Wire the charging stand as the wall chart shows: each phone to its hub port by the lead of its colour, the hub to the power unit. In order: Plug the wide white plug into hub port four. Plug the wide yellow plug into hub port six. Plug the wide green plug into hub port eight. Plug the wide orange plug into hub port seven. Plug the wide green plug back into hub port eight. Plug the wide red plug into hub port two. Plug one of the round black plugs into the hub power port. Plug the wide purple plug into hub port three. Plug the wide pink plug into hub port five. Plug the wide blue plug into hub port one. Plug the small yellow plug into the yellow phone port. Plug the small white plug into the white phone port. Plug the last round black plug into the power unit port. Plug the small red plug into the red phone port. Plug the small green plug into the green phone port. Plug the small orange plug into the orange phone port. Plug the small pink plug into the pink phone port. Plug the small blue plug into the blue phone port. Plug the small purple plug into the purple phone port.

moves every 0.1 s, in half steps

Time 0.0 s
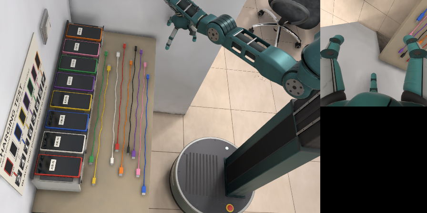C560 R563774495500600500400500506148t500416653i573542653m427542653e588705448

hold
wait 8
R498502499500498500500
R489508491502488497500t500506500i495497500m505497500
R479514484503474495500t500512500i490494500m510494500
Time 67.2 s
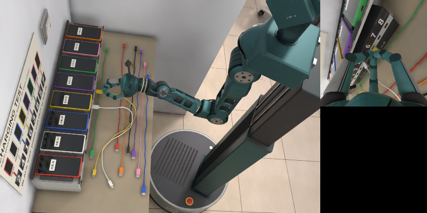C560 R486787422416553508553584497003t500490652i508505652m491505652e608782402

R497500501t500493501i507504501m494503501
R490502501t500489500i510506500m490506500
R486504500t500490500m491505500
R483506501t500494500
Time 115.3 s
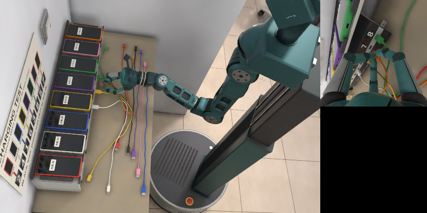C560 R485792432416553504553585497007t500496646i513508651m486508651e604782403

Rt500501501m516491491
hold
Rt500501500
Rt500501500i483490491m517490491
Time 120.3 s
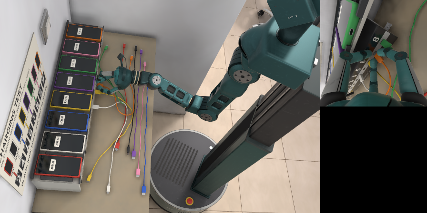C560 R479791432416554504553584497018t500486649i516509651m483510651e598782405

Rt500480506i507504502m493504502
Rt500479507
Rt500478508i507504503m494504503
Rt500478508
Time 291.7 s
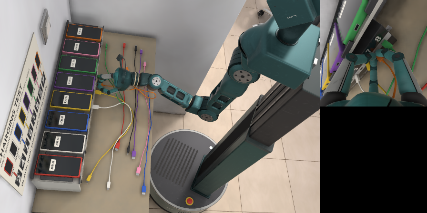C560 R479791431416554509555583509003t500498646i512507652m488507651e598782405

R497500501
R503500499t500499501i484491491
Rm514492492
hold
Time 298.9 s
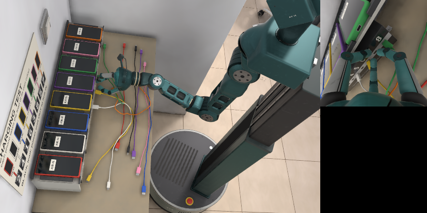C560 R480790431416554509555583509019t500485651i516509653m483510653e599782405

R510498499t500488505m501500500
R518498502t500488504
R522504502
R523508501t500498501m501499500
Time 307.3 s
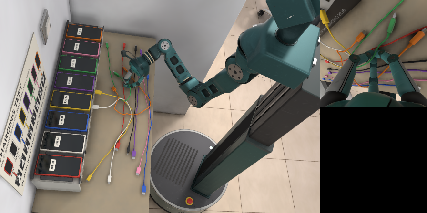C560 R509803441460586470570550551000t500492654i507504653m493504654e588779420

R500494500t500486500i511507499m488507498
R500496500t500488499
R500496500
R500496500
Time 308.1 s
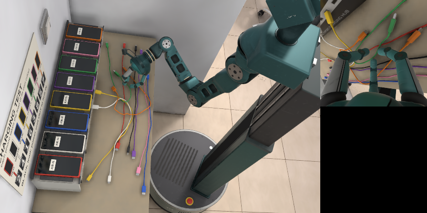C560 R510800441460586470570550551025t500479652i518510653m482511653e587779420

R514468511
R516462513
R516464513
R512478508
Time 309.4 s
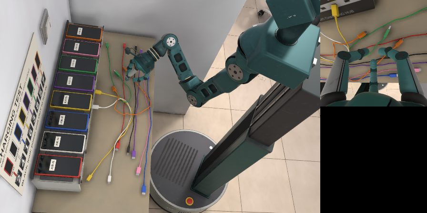C560 R512792444454589493554533577028t500478652i519511653m481511652e587779420

R491500499552470512500
R491500499550470511500
R492498497550468511500
R492498497551468509500
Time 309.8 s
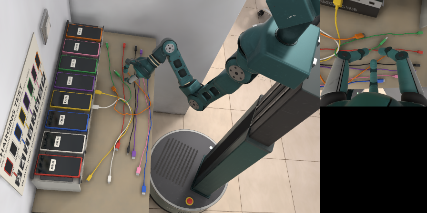C560 R510792445446583515532504595028t500478652i519511653m481511652e588780416

R492498497550468508500
R492496497550466508500
R495496497549466505500
R495494497549466505500
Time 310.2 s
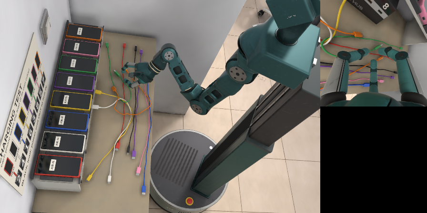C560 R508791445436571529509470595028t500478652i519511653m481511652e591781412

R495496497548464503500
R492496497549464501500
R492494497548464500500
R495494497548462500500
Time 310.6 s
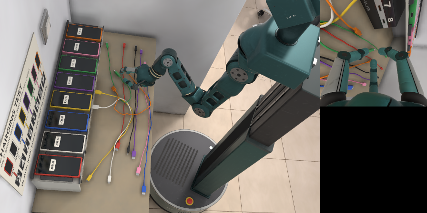C560 R506790444426558534486438577028t500478652i519511653m481511652e593782409

R495494497547462497500
R495492497548462495500
R493492496547462494500
R493494496546462492500
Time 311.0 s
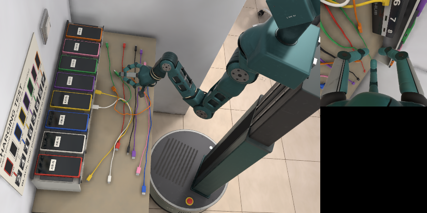C560 R505788443418549530467417544028t500478652i519511653m481511652e594782408

R492494497547462490500
R492494497545462489500
R493494496544462488500
R493494496545462486500
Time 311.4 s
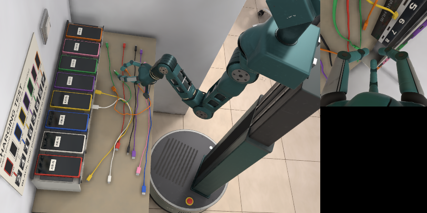C560 R503787442414547522453412503028t500478652i519511653m481511652e594782407

R491494496544462483500
R491494496542462482500
R491494496542462482500
R491496496544462480500
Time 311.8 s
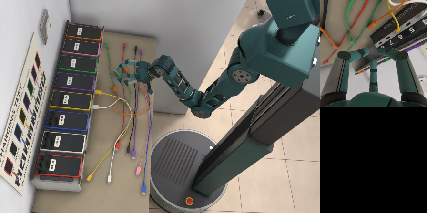C560 R501786441416552513447424462028t500478652i519511653m481511652e591781408

R490496494543462478500
R492496495541462477500
R489498495540462476500
R487500494540462476500
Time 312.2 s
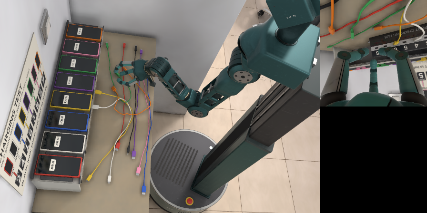C560 R499785440422563508453450427028t500478652i519511653m481511652e586781408

R489500495539464473500
R491498496540464471500
R490500494540464471500
R488502492538464470500
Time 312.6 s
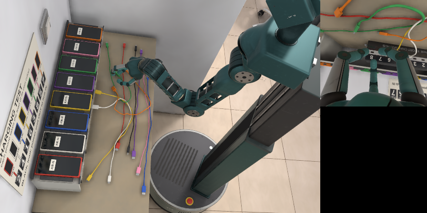C560 R498786439435575508469483406028t500478652i519511653m481511652e581780408

R488502492538466470500
R489502495538466470500
R490504494538466467500
R490506494537466464500
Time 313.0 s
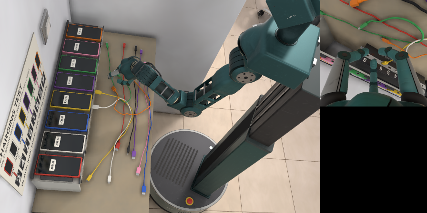C560 R496786438451586516494515401028t500478652i519511653m481511652e576778406

R490506494537468464500
R491506492536468466500
R491506492534468465500
R493508493535470463500
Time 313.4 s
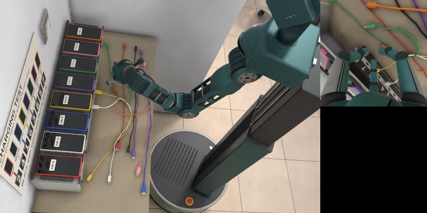C560 R494788437469590531524539411028t500478652i519511653m481511652e573777403

R493508493535470463500
R494508491533472467500
R496504495521482478500
hold
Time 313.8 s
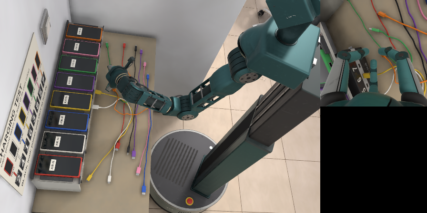C560 R493789436483587546550548428028t500478652i519511653m481511652e571777401

hold
hold
R498502499509494494500
R496508495517488485500
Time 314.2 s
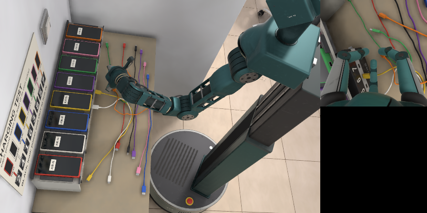C560 R493789436484586548552549430028t500478652i519511653m481511652e572777401

R496522495513490487500
R498530499
R502524501
R502510501
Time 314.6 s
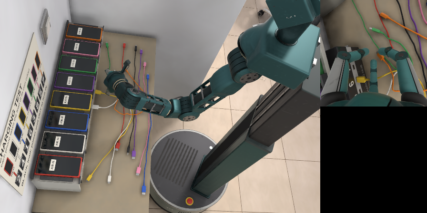C560 R493794436486584553558550436028t500478652i519511653m481511652e573777400

hold
hold
R498510499502498497500
R499520497503498495500
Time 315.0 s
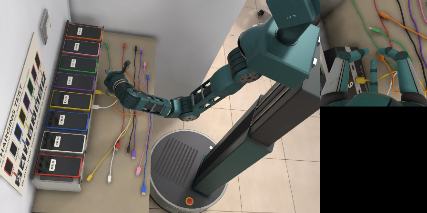C560 R493795436487584553559550436028t500478652i519511653m481511652e573777400

R502524497502498497500
R504522493m500500501
R505518492
R505514492
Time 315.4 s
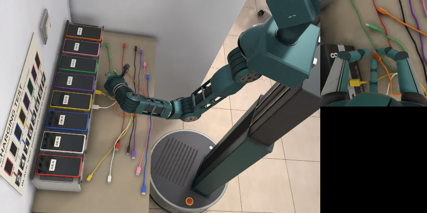C560 R494800434487583554560550437028t500478652i519511653m481511653e575778400

R504512493
R502510494
hold
hold
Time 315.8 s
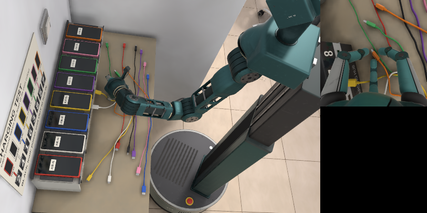C560 R494801433487583554560550437028t500478652i519511653m481511653e576778400

hold
hold
hold
R501504498495510518500
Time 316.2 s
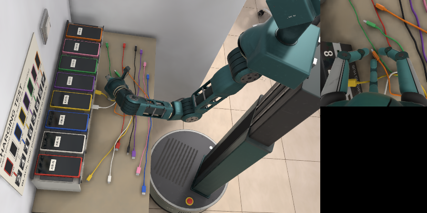C560 R494801433487583554560549437028t500478652i519511653m481511653e576778400

R503506495492520535500
R503506495492522535500m499500500
R502504497493516526500
R501502498496508514500
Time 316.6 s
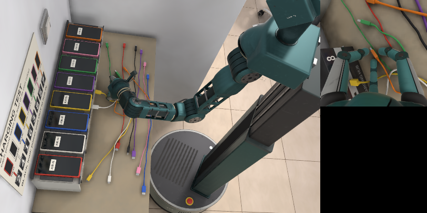C560 R495803432476582551539557427028t500478652i519511653m481511653e579779400

hold
Rm500500499
R499500502500502500500
hold
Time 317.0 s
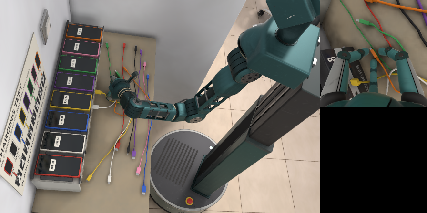C560 R494803432474582551537557427028t500478652i519511653m481511652e580779400

R500500500
Rt500502501i497498500m501500501
Rt500508500i492496500m506497501
Rt500504500i497498499m503498500
Rt500505498i493496497m506497498
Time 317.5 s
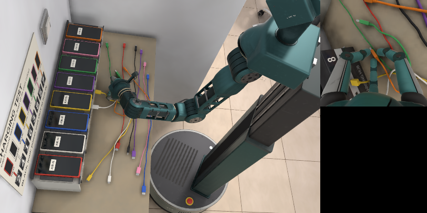C560 R495803432475582551536557426018t500484653i515508653m484509653e580779400

Rt500502500i498499500m502499500
Rt500504501i497498501m503498501
Rt500503501i498499501
Rt500501500i499500500m501500500
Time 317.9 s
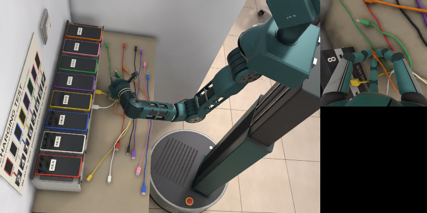C560 R494803432474582551536557427012t500486653i512507653m487508653e580779400

Rt500505498i494496497m506496497
Rt500508496i490494495m510494495
Ri490494495m510494495
Rt500507497i490494495m510494495
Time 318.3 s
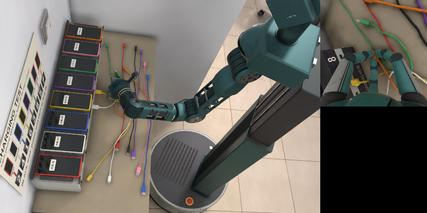C560 R494803432475582551536557426006t500490651i510506652m489506652e580779400

Rt500507497i490494494m511494494
R500498500t500506497
R500496500i491495495m510494494
R500492500t500505498m509495495
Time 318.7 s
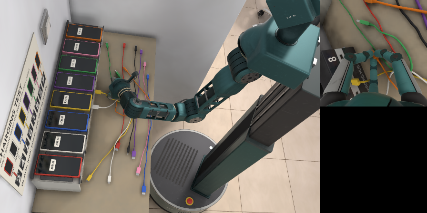C560 R495802432475582551537557426006t500491651i509505652m489506652e579779400

R498490499i492495496
R500492500t500504498
R500496500i492496496m508495496
Rt500503498i493496496m507496496
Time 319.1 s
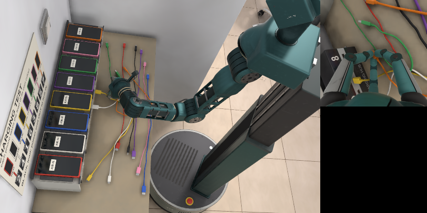C560 R495801432475582551537557426006t500491651i510506652m489506652e579779400

Rt500503499i494496497m507496497
hold
hold
R493496507500496500500
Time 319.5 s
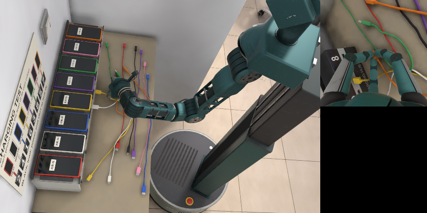C560 R495801432475582551536557426006t500491652i510506652m489507653e579779400

R487492516502490501500t500502499i495497497m505497497
R482492524503482502500t500501499i496498498m504498498
R479496529507476504500i497498499
R476500530511470509500t500501500m503498499
